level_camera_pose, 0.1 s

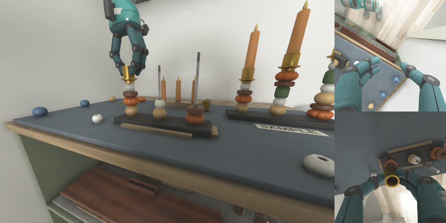R -105 -28 321, 1 100 -2, 86 -1 -51, 27, tips 0 -22 145, 12 20 145, -12 24 146. L -361 -57 195, 0 100 0, -99 0 -16, 42, tips 0 30 146, 12 -29 146, -12 -29 147. Base. Head -4 16. Camera 131, 0 27 96, 100 0 0
R474493330501600498586499449027t500500500i500500500m500500500 L410486299500600500401500484042t500500500i500500500m500500500 B500500500 E500500

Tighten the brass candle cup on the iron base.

R473493330501600498600499493026t500499500i500498500m500499500 L410486299500600500401500484043
